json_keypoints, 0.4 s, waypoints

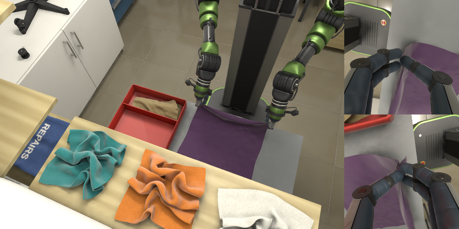R 343 -155 109, -4 0 -100, -99 11 4, 0, tips 0 -6 144, 12 6 145, -12 6 146. L 341 167 111, -5 0 -100, 99 12 -5, 0, tips 0 7 143, 12 -8 145, -12 -8 145. Base. Camera 968 38 1183, -42 -24 -88, -38 92 -8
{"right": {"points": [348.3, -154.8, 228.5, 352.9, -156.0, 108.2, 333.1, -153.7, 109.1], "thumb": [0.0, -5.6, 143.8], "index": [11.5, 6.3, 145.3], "middle": [-11.5, 6.4, 145.9]}, "left": {"points": [347.1, 167.2, 230.6, 350.9, 168.6, 110.3, 331.1, 166.2, 111.3], "thumb": [0.0, 6.7, 143.2], "index": [11.5, -7.6, 144.8], "middle": [-11.5, -7.8, 144.7]}, "base": [0.0, 0.0, 0.000]}

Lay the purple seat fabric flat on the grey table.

{"right": {"points": [317.9, -154.8, 190.1, 307.7, -155.7, 70.1, 288.1, -153.7, 73.4], "thumb": [0.0, -0.6, 141.7], "index": [11.5, 3.7, 143.7], "middle": [-11.5, 2.1, 144.4]}, "left": {"points": [317.7, 166.6, 190.3, 307.2, 167.9, 70.3, 287.6, 165.7, 73.7], "thumb": [0.0, 3.5, 142.2], "index": [11.5, -5.4, 144.2], "middle": [-11.5, -5.7, 144.1]}, "base": [0.1, 0.0, 0.000]}
